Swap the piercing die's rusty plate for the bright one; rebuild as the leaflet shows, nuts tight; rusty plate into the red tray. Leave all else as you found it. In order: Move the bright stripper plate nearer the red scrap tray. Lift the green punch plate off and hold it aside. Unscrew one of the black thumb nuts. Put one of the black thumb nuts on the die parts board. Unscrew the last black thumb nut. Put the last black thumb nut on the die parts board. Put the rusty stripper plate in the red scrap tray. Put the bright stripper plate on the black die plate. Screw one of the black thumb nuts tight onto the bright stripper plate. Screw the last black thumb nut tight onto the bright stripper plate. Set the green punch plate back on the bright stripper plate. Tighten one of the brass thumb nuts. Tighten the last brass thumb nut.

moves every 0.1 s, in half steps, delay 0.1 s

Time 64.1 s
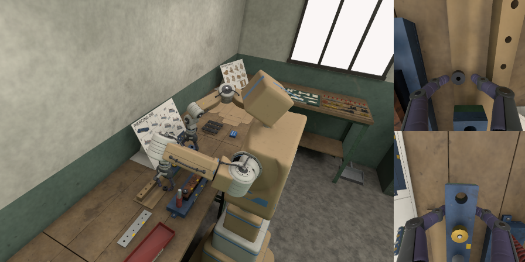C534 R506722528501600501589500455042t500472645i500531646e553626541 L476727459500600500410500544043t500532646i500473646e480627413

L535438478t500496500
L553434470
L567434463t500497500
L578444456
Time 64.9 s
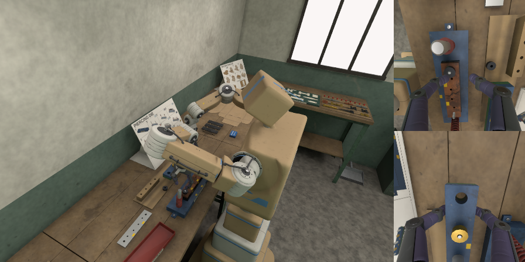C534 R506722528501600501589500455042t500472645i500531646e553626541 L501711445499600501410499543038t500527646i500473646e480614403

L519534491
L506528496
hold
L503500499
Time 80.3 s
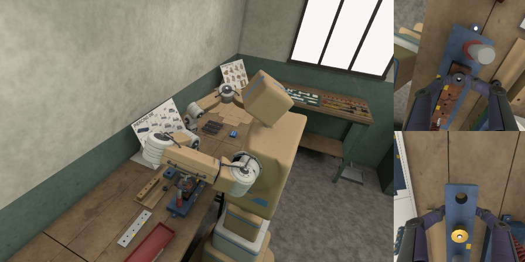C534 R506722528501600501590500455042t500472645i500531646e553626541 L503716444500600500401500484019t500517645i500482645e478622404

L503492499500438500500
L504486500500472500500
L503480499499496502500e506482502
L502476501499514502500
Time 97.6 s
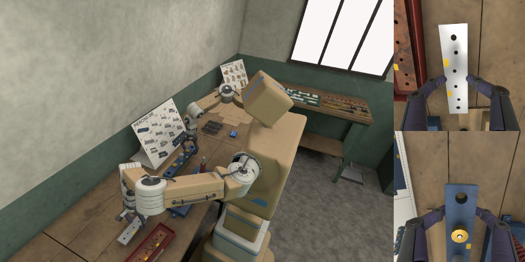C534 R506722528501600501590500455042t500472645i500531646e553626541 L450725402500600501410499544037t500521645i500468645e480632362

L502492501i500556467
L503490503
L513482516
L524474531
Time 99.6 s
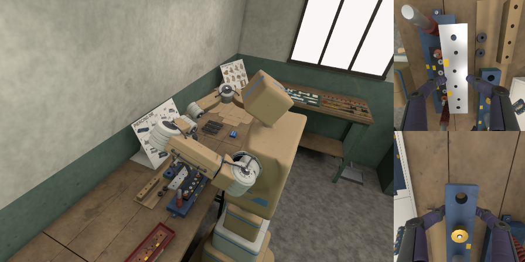C534 R506722528501600501590500455042t500472645i500531646e553626541 L502708461499600500410499544037t500521645i500468645e485614416

L556514501
L532514500
L513508499
L505500498
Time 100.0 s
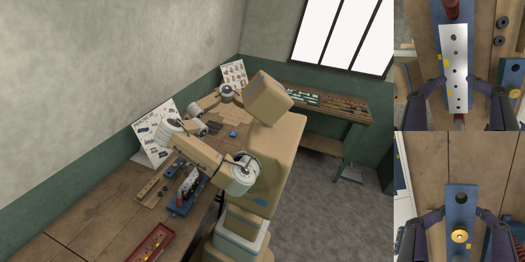C534 R506722528501600501590500455042t500472645i500531646e553626541 L510711461499600500410499544037t500521645i500468645e486617421

L503494499
hold
hold
L503500499501500498500
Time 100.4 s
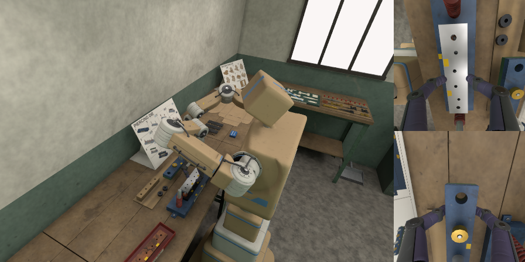C534 R506722528501600501590500455042t500472645i500531646e553626541 L510711461500600500410499544037t500521645i500468645e486617421

L501508498
L501510498
L503506499
L503508499
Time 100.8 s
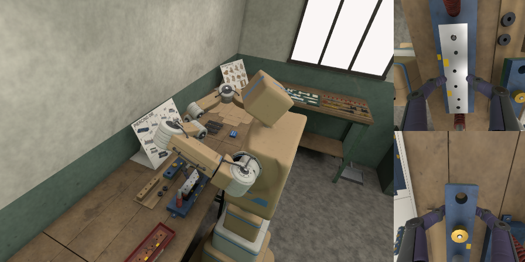C534 R506722528501600501590500455042t500472645i500531646e553626541 L510714461500600501410500544037t500521645i500468645e485619421

L503510499
L503510499
L503510499
L503512499
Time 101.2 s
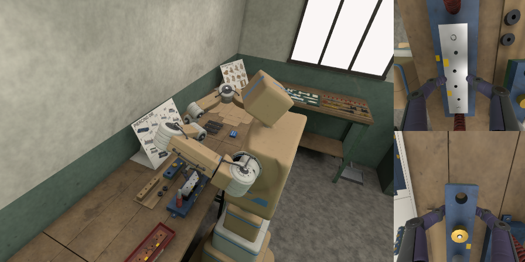C534 R506722528501600501590500455042t500472645i500531646e553626541 L510718461500600500410500544037t500521645i500468645e485622422

L503512499
hold
hold
hold
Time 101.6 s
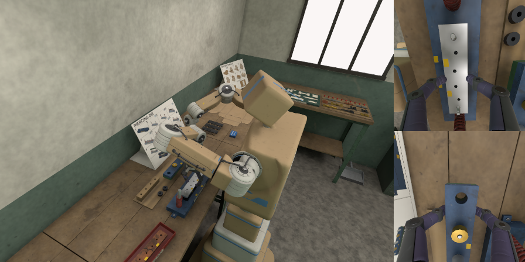C534 R506722528501600501590500455042t500472645i500531646e553626541 L510720461500600501410500544037t500521645i500468645e485623422

L503498499t500470485i500546478
Lt500489496i500518496
Lt500501500i500499500
Lt500503500i500497500
Lt500504500i500496500
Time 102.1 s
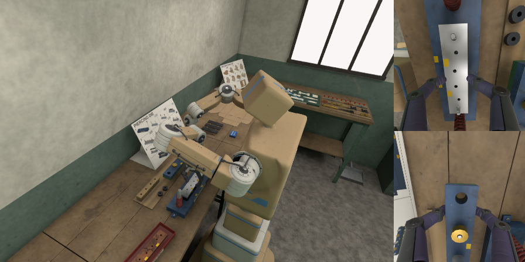C534 R506722528501600501590500455042t500472645i500531646e553626541 L510720461500600500410500544041t500523645i500466646e485623422

Lt500514501i500492501
Lt500514501
L501498498t500509501i500498501
L501496498i500503500
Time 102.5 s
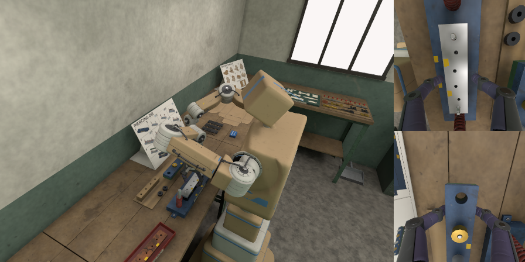C534 R506722528501600501590500455042t500472645i500531646e553626541 L510720461500600501410500544061t500537646i500459646e485624422

L501480498
L496466498
L476466496
L454472492
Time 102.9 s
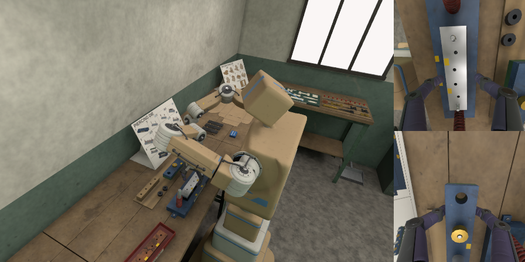C534 R506722528501600501590500455042t500472645i500531646e553626541 L509716461500600501410500544059t500537646i500462646e484620420

L428478486
L413482480
L411492470
L414502463499500502500e486498455
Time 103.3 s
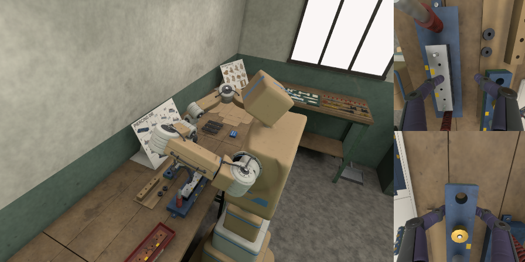C534 R506722528501600501590500455042t500472645i500531646e553626541 L490712457501600501410501544059t500537646i500462646e481618409

L419510460
L427512468
L441512476
L460508488
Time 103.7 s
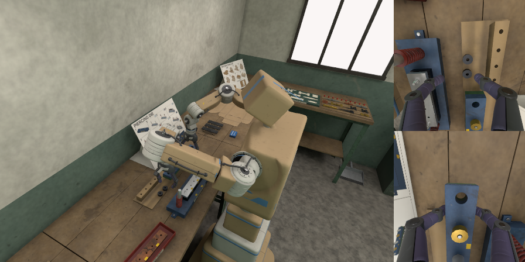C534 R506722528501600501590500455042t500472645i500531646e553626541 L475715450501600500410501544059t500537646i500462646e479620402

L481502494
L494500498
hold
hold
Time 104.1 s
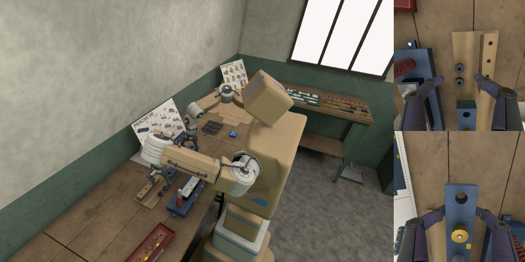C534 R506722528501600501590500455042t500472645i500531646e553626541 L471716449500600500410500544059t500537646i500462646e478620401

L504514502499498502500t500495500i500505500
L504534502
L504544500t500495500i500505500
L503546499t500496500i500505500
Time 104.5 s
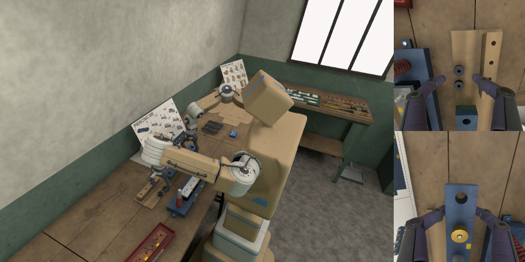C534 R506722528501600501590500455042t500472645i500531646e553626541 L471724449500600500410500543049t500532646i500467646e478624403

L503538499t500496499i500506499
L503528499t500484496i500523494
L504516500t500494499i500508499
Lt500503501i500496501
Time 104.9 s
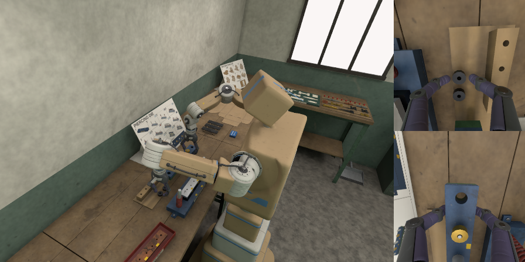C534 R506722528501600501590500455042t500472645i500531646e553626541 L471729449500600500410500543024t500521644i500481644e477629404

L503498499t500509502i500489503
hold
Lt500496501i500503501
Lt500495500i500505500
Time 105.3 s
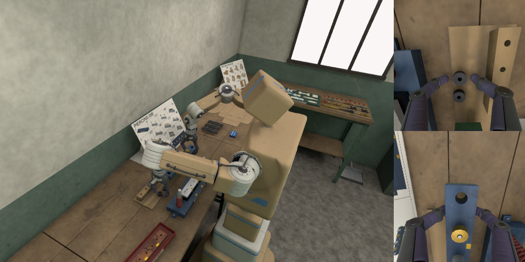C534 R506722528501600501590500455042t500472645i500531646e553626541 L471730449500600500410500543041t500529646i500472647e477629404

Lt500495500
Lt500494500i500505500
Li500505500
Lt500495500i500505500
